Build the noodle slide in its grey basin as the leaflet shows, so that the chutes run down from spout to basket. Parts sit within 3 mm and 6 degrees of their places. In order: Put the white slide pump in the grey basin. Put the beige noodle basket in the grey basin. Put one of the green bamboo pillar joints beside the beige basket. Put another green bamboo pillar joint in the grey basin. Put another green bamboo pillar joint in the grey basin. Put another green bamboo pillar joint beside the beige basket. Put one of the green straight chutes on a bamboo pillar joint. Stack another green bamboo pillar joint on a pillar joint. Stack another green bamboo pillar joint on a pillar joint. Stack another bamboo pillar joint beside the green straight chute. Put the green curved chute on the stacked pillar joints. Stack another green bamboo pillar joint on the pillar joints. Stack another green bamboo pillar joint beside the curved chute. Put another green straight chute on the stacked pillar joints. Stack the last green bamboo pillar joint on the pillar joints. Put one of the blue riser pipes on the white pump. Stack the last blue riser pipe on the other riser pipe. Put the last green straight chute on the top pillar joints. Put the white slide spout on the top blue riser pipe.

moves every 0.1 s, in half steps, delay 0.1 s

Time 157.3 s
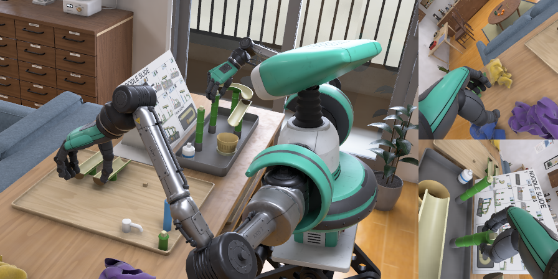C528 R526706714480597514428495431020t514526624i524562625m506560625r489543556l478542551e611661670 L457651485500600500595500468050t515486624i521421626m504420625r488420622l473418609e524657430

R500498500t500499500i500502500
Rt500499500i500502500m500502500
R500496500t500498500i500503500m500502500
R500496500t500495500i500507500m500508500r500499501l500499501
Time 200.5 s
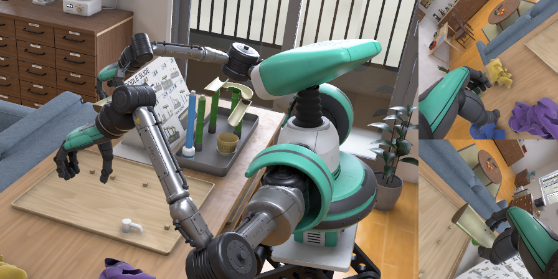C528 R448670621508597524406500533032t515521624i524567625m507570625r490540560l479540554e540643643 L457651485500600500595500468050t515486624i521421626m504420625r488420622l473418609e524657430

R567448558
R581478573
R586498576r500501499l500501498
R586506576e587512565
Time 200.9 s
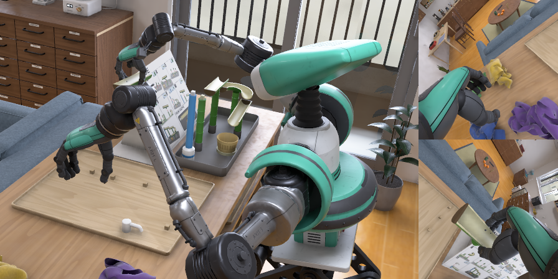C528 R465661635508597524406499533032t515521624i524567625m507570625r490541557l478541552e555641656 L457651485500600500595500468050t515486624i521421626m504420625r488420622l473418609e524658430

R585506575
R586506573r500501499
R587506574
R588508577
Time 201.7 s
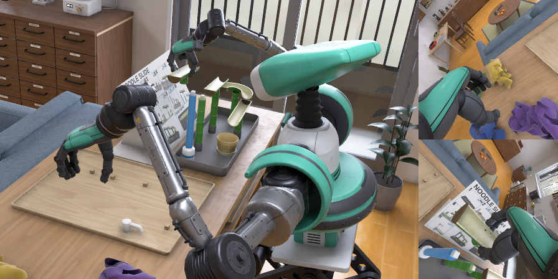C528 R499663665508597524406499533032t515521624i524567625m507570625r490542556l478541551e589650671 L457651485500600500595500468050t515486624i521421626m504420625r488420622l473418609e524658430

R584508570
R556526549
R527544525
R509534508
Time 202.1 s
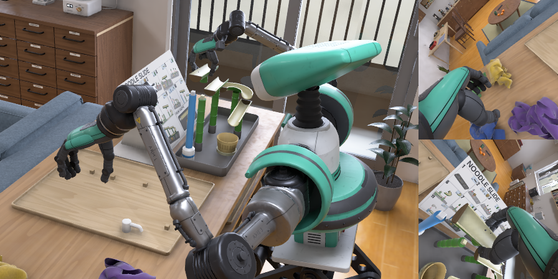C528 R514669677508597524405499532032t515521624i524567625m507570625r490542556l478541551e609657671 L458651485500600500595500468050t515486624i521421626m504420625r488420622l473418609e524658430

hold
hold
hold
R498522499503500502500
R497544498507500504500
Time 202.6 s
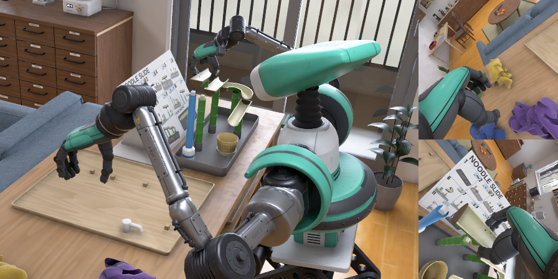C528 R514671678508597524405500533032t515521624i524567625m507570625r490542556l478541551e610657671 L457651485500600500595500468050t515486624i521421626m504420625r488420622l473418609e524658430

R498546499
R500534500
R501520498
hold
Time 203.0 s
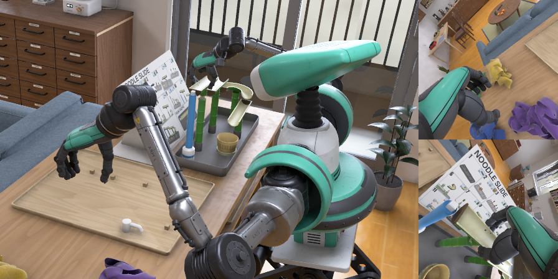C528 R513680677507596527405497533032t515521624i524567625m507570625r490542556l478541551e614659670 L457651485500600500595500468050t515486624i521421626m504420625r488420622l473418609e524658430

hold
hold
R500508500
R500516500
R500512500t502527493m499485494r499501500
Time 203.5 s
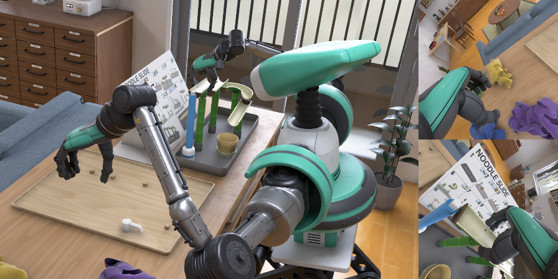C528 R513681677506596527405497533032t515521624i524567625m507570625r490542556l478541551e614659670 L457651485500600500595500468050t515486624i521421626m504420625r488420622l473418609e524658430

R500504500
hold
hold
R500498500t501521495i499489497m499489496
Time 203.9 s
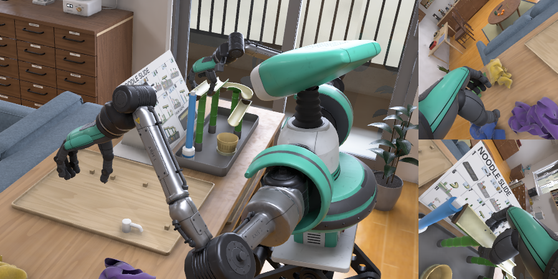C528 R513682677506596527405497533032t515520624i524566625m506569625r489543556l478541551e615659670 L457651485500600500595500468050t515486624i521421626m504420625r488420622l473418609e524658430

R500496500t500507499i500496499m500496499
Rt500499500i500501500m500501500
R500496500t500499500i500502500m500501500
Rt500499500i500502500m500502500
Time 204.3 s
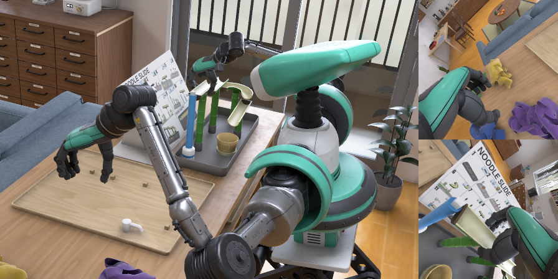C528 R513682677506596527405497533037t515518624i524568626m506571625r489543556l478541551e614659670 L457651485500600500595500468050t515486624i521421626m504420625r488420622l473418609e524658430

Rt500499500i500502500m500502500
R500498500t500496500i500507500m500505500r500499501l500499501
Rt500491500i500513500m500511500r500498504l501498503
R500496500i500512500r500499503l500499504
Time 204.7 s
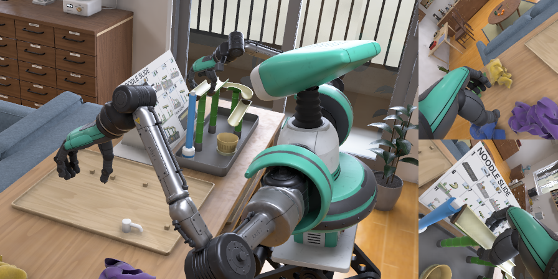C528 R513682677506596527405497533043t515515624i524573626m506575625r490542557l478541551e614659670 L457651485500600500595500468050t515486624i521421626m504420625r488420622l473418609e524658430

R501492498t500496500r500499507l501499503
R501472498l501499505
R499448494
R492436476497506501500r500500502l500500503
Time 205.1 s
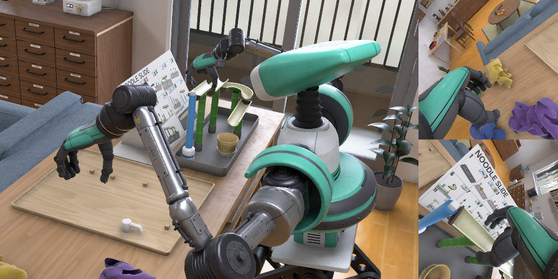C528 R513676677506596527405497533058t514510624i524583626m506583625r490540564l479539557e612658670 L457651485500600500595500468050t515486624i521421626m504420625r488420622l473418609e524658430

R480442451494512501500r500500502e450476507
R469478427491516503500l500500501e443476506
R464516409489520505500e445480504
R462540401488522504500l501500501e438486502 Le496506499
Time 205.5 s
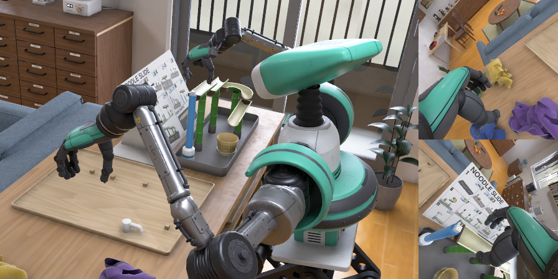C528 R508671662507598521410497543058t515510624i524583626m506583625r490540566l478539559e601654672 L457651485500600500595500468050t515486624i521421626m504420625r488420622l473418609e525657430

R462540401487522506500e431486500
R461540403488522507500e424488495
R461538403488522507500
R462540401488522507500
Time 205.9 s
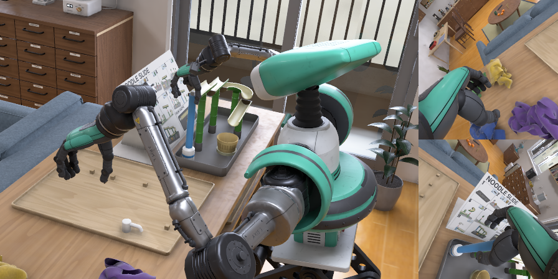C528 R499680641505599512418498558058t515510624i524583626m506583625r490541566l479539560e585651671 L457651485500600500595500468050t515486624i521421626m504420625r488420622l473418609e524658430

R463538399487524508500
R463538399487524508500e406492469
R464540402490522508500e407494463
R464540402490522508500e407500455
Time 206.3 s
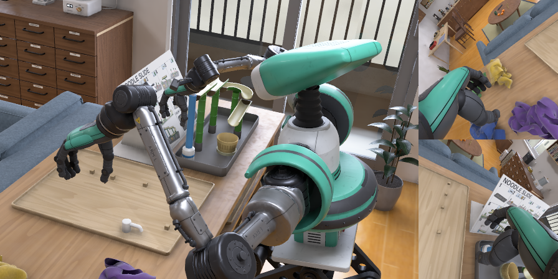C528 R492688620501600503430498571058t515510624i524583626m506583625r490541566l479539560e565650665 L457651485500600500595500468050t515486624i521421626m504420625r488420622l473418609e524658430

R464540402489522509500e410510450
R463538399489522509500e414498441
R465538400491522511500e418486429
R465540400492522512500e423480420
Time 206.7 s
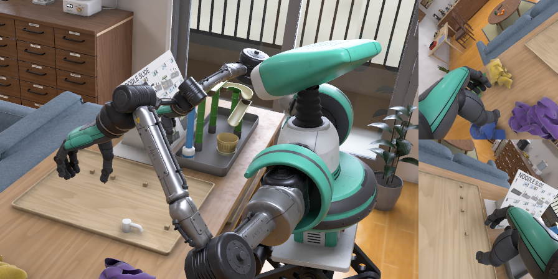C528 R484697598494600497443499582058t515510624i524583626m506583625r490541566l479539560e546649652 L457651485500600500595500468050t515486624i521421626m504420625r488420622l473418609e524658430

R465540400492522512500e430474413
R465538400491522511500e436480408
R465538400492524512500e440506405
R465540400492524512500e445526402
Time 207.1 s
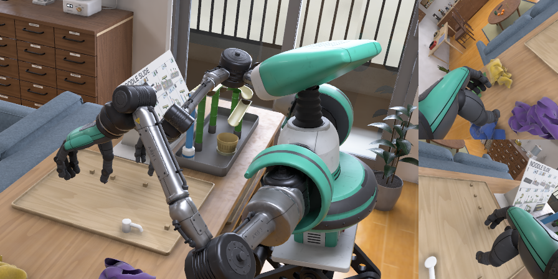C528 R476704580486599494456499590058t515510624i524583626m506583625r490541566l479539560e535646637 L457651485500600500595500468050t515486624i521421626m504420625r488420622l473418609e524658430

R466542403494522513500e456532404
R471554414495518511500e464552409
R477568430496516509500e477582430
R488572461e490592460
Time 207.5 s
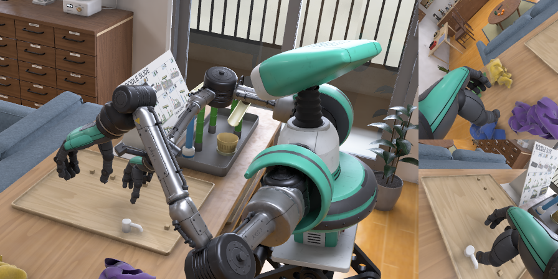C528 R469717558477597494472499596058t515510624i524583626m506583625r490541566l479539560e524659613 L457651485500600500595500468050t515486624i521421626m504420625r488420622l473418609e524658430

R496566488498504503500e501580488
R501542503e503548502
hold
hold
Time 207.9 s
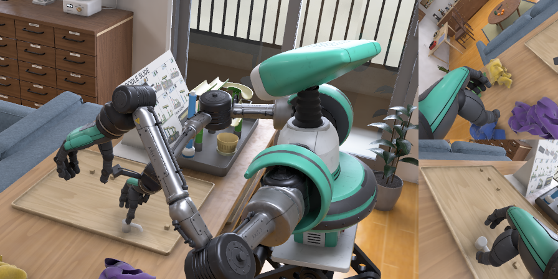C528 R468726557475597493473500596058t515510624i524583626m506583625r490541566l479539560e524669611 L457651485500600500595500468050t515486624i521421626m504420625r488420622l473418609e524658430

hold
R502514501t500503500i500497500m500497500e503518499
R503526502503498499500t500505500i500495500m500495500e506534499
R503536502t500505500m500495500e506536499
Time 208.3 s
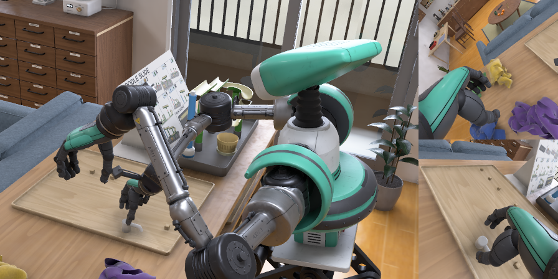C528 R468729557475597494473500596054t515512624i524580626m506581625r490541566l479539560e524673611 L457651485500600500595500468050t515486624i521421626m504420625r488420622l473418609e524658430

R502542501t500505500i500495500m500495500e507536497
R502538501t500504500i500494500m500495500e507534497
R502528501t500504500i500494500m500495500e507528497
R502516501t500504500i500494500m500495500
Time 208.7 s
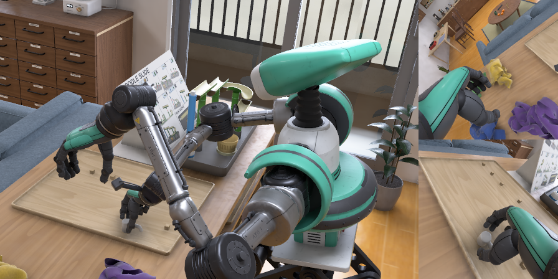C528 R469736557476597494472499596043t515517624i524574626m506575625r490541566l479539560e525678610 L457651485500600500595500468050t515486624i521421626m504420625r488420622l473418609e524658430

Rt500504500i500494500m500495500
R500500500t500504500i500494500m500495500
Rt500504500i500494500m500495500
Rt500504500i500494500m500495500
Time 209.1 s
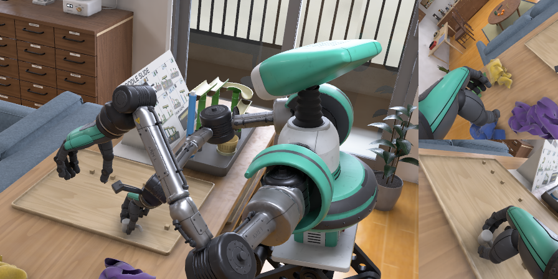C528 R468737557475597494472499596032t515521624i524567626m506569625r490541566l479539560e526680610 L457651485500600500595500468050t515486624i521421626m504420625r488420622l473418609e524658430

Rt500505500i500494500m500495500
Rt500505500i500494500m500495500
Rt500505500i500498500m500495500
R500496500t500501500m500495500
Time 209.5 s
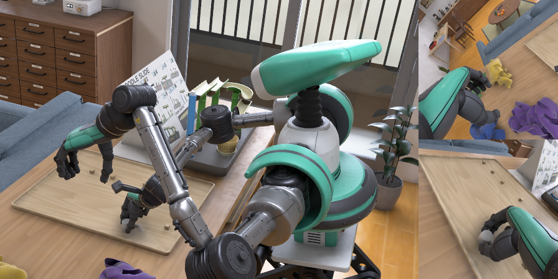C528 R468737557475597494472499596021t515526625i525562626m506562625r490541566l479539560e526680610 L457651485500600500595500468050t515486624i521421626m504420625r488420622l473418609e524658430

R500472500m500497500
R500440500t501508498i499493498m500498498r500500499
R502410504500498500500t501515496i498490497m500495497r500500497l500500498e493458514
R506396513500494500500t502520494i498489496m500493496l501500497e491428528
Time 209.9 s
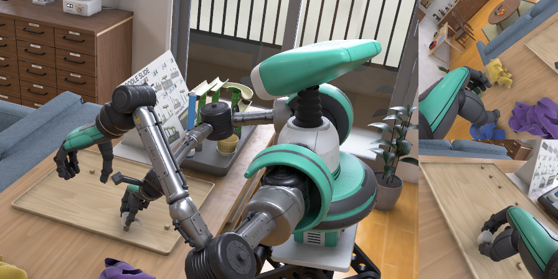C528 R468729557475597494472499596020t515526625i524561626m506561625r490541566l479539559e525678611 L457651485500600500595500468050t515486624i521421626m504420625r488420622l473418609e524658430

R513398538500484500500r500500497e502404559
R521412562500472500500r500500497l501501497e521394591
R529430579500464500500m499493497e543416612
R534446587500462500500i498489497r500500497l500500498e559450618
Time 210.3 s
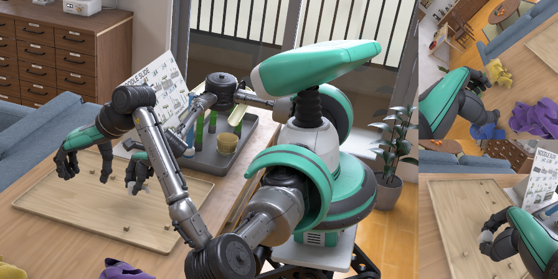C528 R473707569476597489455499589018t514528624i524560626m507561625r490540562l479540555e529656629 L457651485500600500595500468050t515486624i521421626m504420625r488420622l473418609e524658430

R533454589501460498500r500500497l500500498e573472618 Le503496499
R531456590501460498500e588478613
R533452589500460500500r500501497l500501498e599488604
R533454589500462500500e607504595
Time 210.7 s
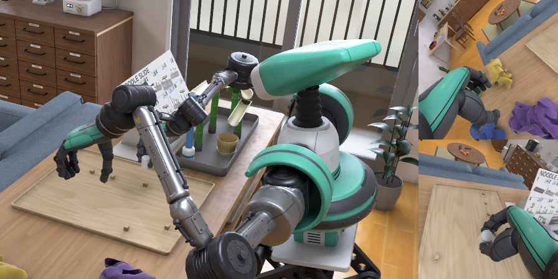C528 R480698587481597483431499572018t514528624i525561626m506561625r490540559l479540553e547651653 L457651485500600500595500468050t515486624i521421626m504420625r488420622l473418609e524657430

R533456589501462498500
R531456590501460498500r500501498l500501499
R533454589500460500500
R533454589500460500500
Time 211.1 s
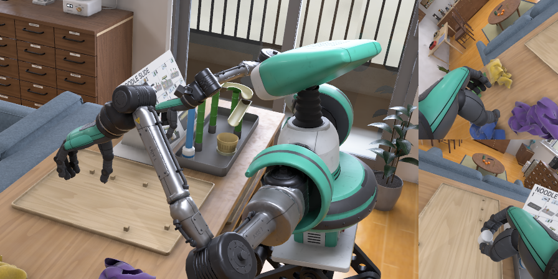C528 R487688606487597478413499549018t514528624i525561626m506561625r490542556l478541551e573653668 L457651485500600500595500468050t515486624i521421626m504420625r488420622l473418609e524658430

R533456589501460498500
R533456589501460498500
R531456588500460500500
R531456588500460500500
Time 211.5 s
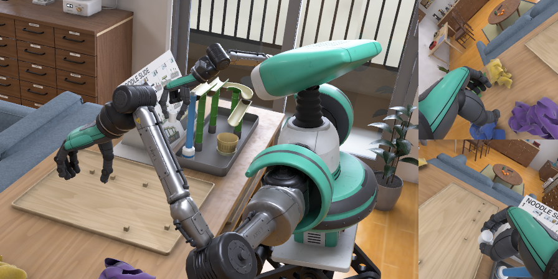C528 R494679624494597475402500522018t514528624i525561626m506561625r490542556l478541551e593656672 L457651485500600500595500468050t515486624i521421626m504420625r488420622l473418609e524658430

R533456589503460499500
R533456589503460499500
R532456586501460498500t504517495r500501500
R531456583500460500500
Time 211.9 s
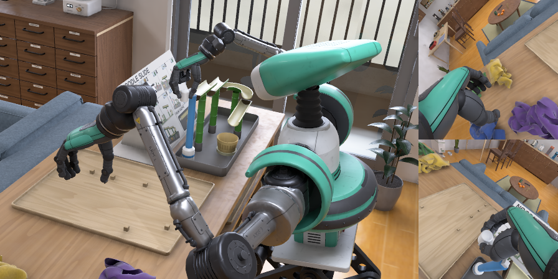C528 R500670640501597474400500496018t514528624i525561626m506561625r490542556l478541551e600656672 L457651485500600500595500468050t515486624i521421626m504420625r488420622l473418609e524658430

R526462573500466500500
R522470558501472498500
R512484532501482498500i497488495
R504494512
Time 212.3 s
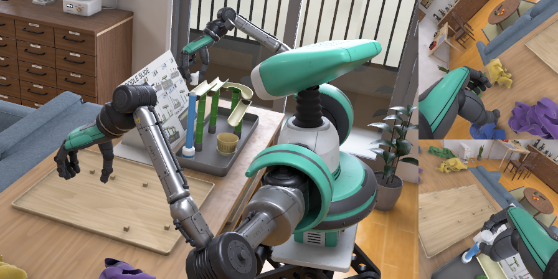C528 R506663655506597475404499473018t515528624i525561626m506561625r490543556l478541551e600656672 L457651485500600500595500468050t515486624i521421626m504420625r488420622l473418609e524658430

hold
hold
R498518496502502501500
R497538493
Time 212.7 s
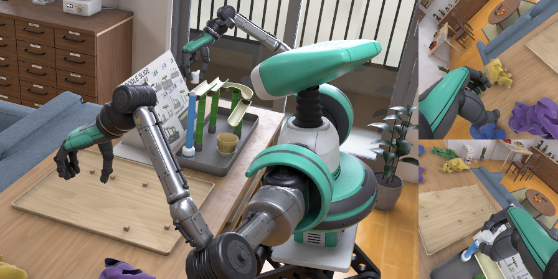C528 R506664655507597475404499472018t515528624i525561626m506560625r490543556l478541551e600656672 L457651485500600500595500468050t515486624i521421626m504420625r488420622l473418609e524658430

R498544496502502501500
R498536499
R498530499
R500526500
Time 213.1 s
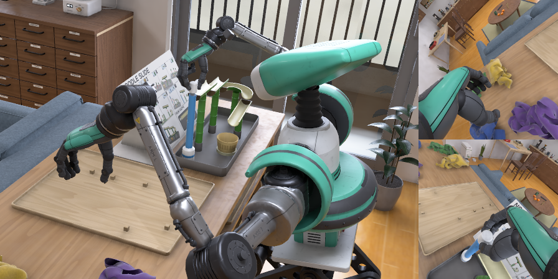C528 R505671654506597476404499473018t515528624i525561626m506560624r490543556l478541551e602657672 L457651485500600500595500468050t515486624i521421626m504420625r488420622l473418609e524658430

R502516501
hold
hold
hold
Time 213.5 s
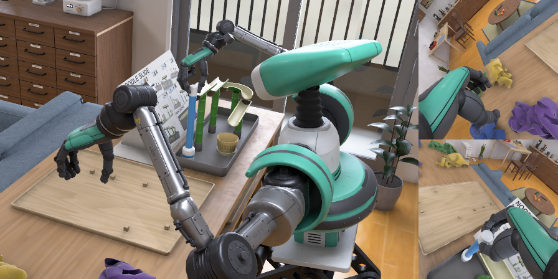C528 R506674654506597476404499473018t515528624i525561626m506561625r490543556l478541551e604658672 L457651485500600500595500468050t515486624i521421626m504420625r488420622l473418609e524658430

R500504500t501513497i498491498m500496499
R500502500t500505499i499497499m500499499
Rt500499500i500501500m500501500
R500502500t500499500m500501500
Rt500498500i500502500m500502500
R500498500t500498500i500502500m500502500
Rt500495500i500507500m500507500r500499501l500499501
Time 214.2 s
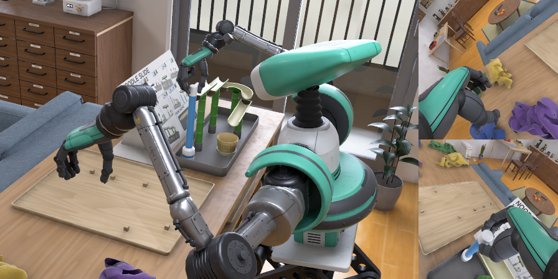C528 R505674655506597476404499473023t515525624i525564626m506563624r490543556l478541551e604658672 L457651485500600500595500468050t515486624i521421626m504420625r488420622l473418609e524658430

R500492500t500490500i499513500m500512501r500499504l500499504
R500474500t500489500i499515500m500514501l500499503
R505452503t500493500i499510499m500510500r500499507l501499506e489486502
R528438516500502500500e504486501
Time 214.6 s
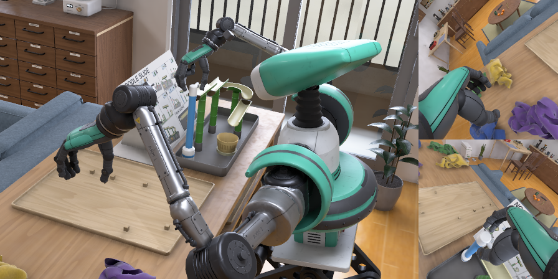C528 R506669655506597476404499473048t515515624i524578626m506577625r490541561l478540555e602657672 L457651485500600500595500468050t515486624i521421626m504420625r488420622l473418609e524657430

R554436531500504500500m500502500r500499505l501499504e522492495
R574446544500506500500e538502494
R581454551500506500500e545502494
R585460553500506500500
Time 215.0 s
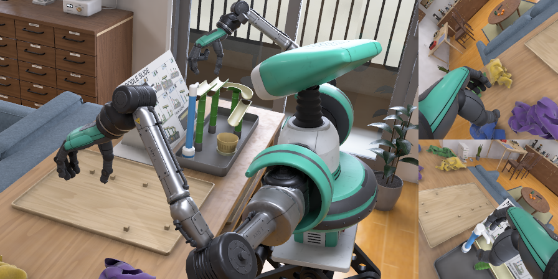C528 R520657663505597476403499477050t515514624i524579625m506579625r490540566l479539559e610656671 L457651485500600500595500468050t515486624i521421626m504420625r488420622l473418609e524657430

R582460550500506500500
R571468542499504497500
R553476532499504497500
R528486519
